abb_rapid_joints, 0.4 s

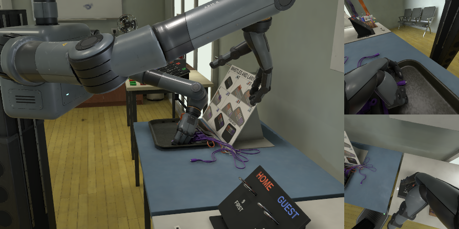R joints 79 49 -44 57 -88 107 -152, 589 -137 385, -62 24 -75, 78 15 -61, 96, tips 17 -13 122, 29 106 123, 6 107 125, -18 107 121. L joints 2 66 -17 96 103 -89 -60, 350 376 3, -47 0 -88, -18 98 10, 11, tips 17 -27 108, 26 -65 109, 6 -44 75, -13 -40 66. Torso joints 658. Base. Camera 597 -975 558, -18 94 -30, 98 18 -1
T_ROB_R: MoveAbsJ [79.4,49.1,-43.8,57.1,-88.2,106.9,-151.8], vmax, fine, tool0;
T_ROB_R: g_MoveTo 96.0;
T_ROB_R: Set_thumb [16.8,-12.7,121.9];
T_ROB_R: Set_index [29.1,106.0,123.5];
T_ROB_R: Set_middle [5.6,106.9,124.6];
T_ROB_R: Set_ring [-18.0,106.8,121.1];
T_ROB_L: MoveAbsJ [1.7,65.8,-17.1,95.9,103.3,-88.6,-60.2], vmax, fine, tool0;
T_ROB_L: g_MoveTo 11.1;
T_ROB_L: Set_thumb [17.3,-27.2,107.7];
T_ROB_L: Set_index [25.6,-65.4,109.3];
T_ROB_L: Set_middle [5.6,-44.2,74.8];
T_ROB_L: Set_ring [-13.1,-39.9,66.1];
Set_torso [657.8];
Set_base [0.0,0.0,0.0];

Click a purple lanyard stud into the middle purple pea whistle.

T_ROB_R: MoveAbsJ [79.5,48.9,-43.8,56.9,-88.3,106.9,-151.8], vmax, fine, tool0;
T_ROB_R: Set_thumb [16.8,-12.6,122.0];
T_ROB_R: Set_index [29.1,105.9,123.5];
T_ROB_L: MoveAbsJ [1.9,65.3,-17.5,95.3,103.0,-88.4,-60.4], vmax, fine, tool0;
T_ROB_L: g_MoveTo 10.7;
T_ROB_L: Set_thumb [16.9,-27.0,107.6];
T_ROB_L: Set_index [25.8,-65.6,109.3];
T_ROB_L: Set_ring [-13.1,-40.0,66.5];
